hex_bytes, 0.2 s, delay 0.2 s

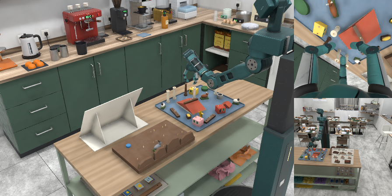R 287 926 1890, -2 100 9, -60 6 -80, 45, tips 0 -31 152, 27 15 153, -27 16 153. Base. Camera 1111, -2 49 87, 100 4 0

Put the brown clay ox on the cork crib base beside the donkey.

8ED64B93D83D8058E7B1C800800800800800800800800800800800800
